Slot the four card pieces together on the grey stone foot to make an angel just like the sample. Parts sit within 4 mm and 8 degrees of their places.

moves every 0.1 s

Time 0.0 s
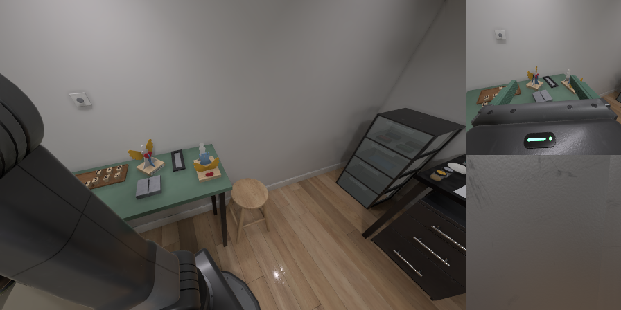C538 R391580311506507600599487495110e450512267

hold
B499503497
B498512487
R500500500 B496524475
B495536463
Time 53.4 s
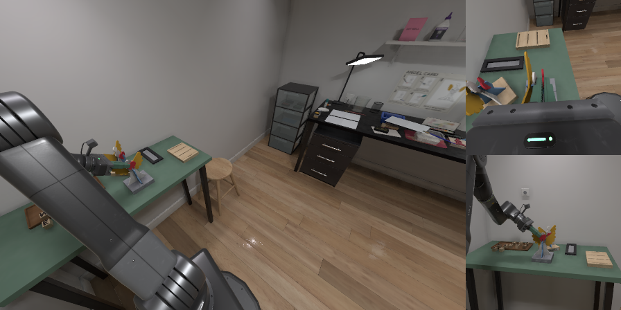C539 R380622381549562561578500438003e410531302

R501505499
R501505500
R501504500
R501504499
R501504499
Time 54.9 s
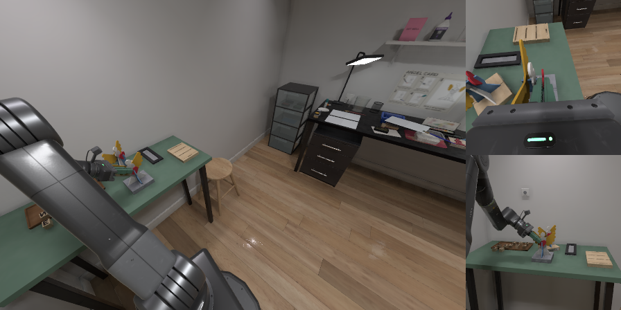C539 R380630381549562561578500438003e406534304

hold
R501500500500500500510
R501500500500500500507
hold
R501499500
R500496498
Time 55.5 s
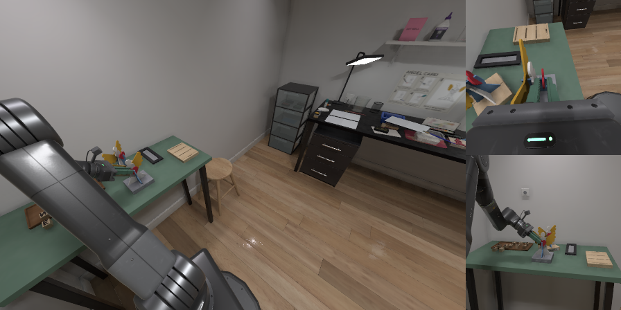C539 R380630381549562562578500438013e406535304

R498492496
R496487493
R493481490
R493475488
R494469488
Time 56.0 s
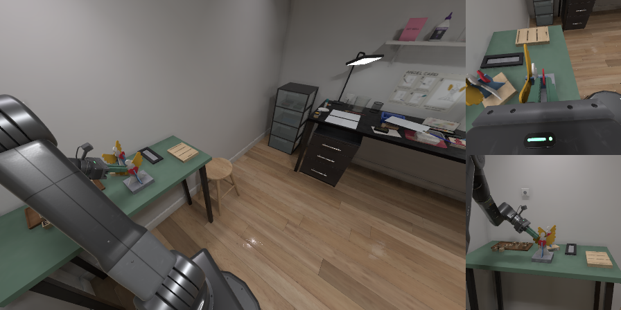C539 R377622377549562562578500438010e409532300

R499467487500500500540
R506469485500500500540
R515472481500500500540
R522476475500500500540
R525481473500500500540
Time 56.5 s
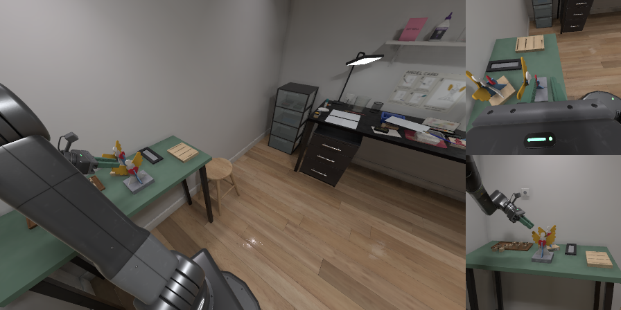C539 R380608369549562562578500438029e420523291

R524486475500501500530
R519491480
R514494487
R508496493
R504498497
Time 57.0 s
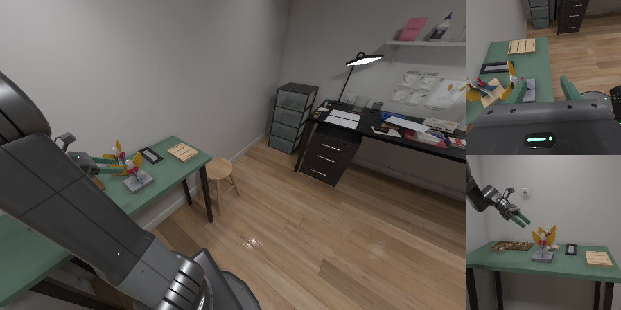C539 R390602359549562562578500438070e429518285

hold
hold
hold
hold
hold
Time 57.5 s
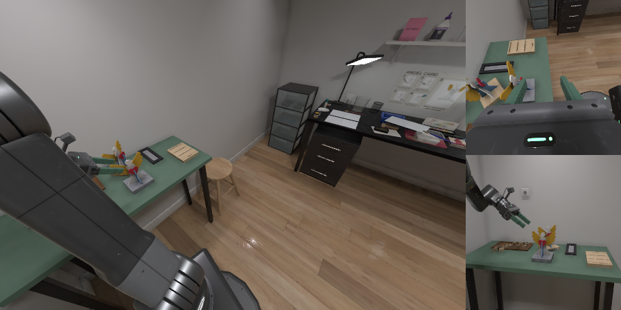C539 R390602359549562561578500437070e429518285

hold
hold
hold
